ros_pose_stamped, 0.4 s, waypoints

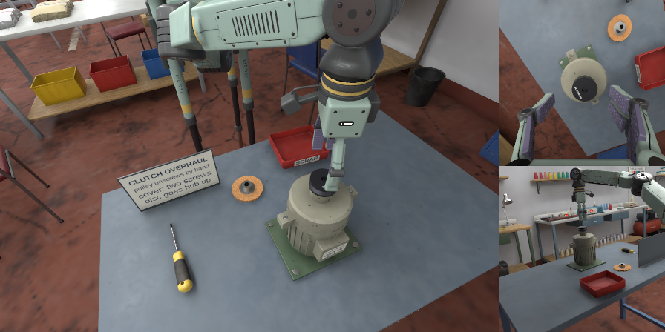R 827 80 298, 0 0 -100, -92 40 0, 89. Base. Camera 1074 -124 628, -66 16 -74, 32 95 -8
pose: {position: {x: 0.8268, y: 0.0802, z: 0.2978}, orientation: {x: -0.549, y: 0.836, z: -0.001, w: 0.002}}
gripper: {position: 0.0891}
base: {forward: 0.0000, left: 0.0000, turn_left: 0.000}

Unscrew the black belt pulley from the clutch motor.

pose: {position: {x: 0.8244, y: 0.0838, z: 0.2844}, orientation: {x: -0.483, y: 0.876, z: 0.002, w: 0.002}}
gripper: {position: 0.0689}
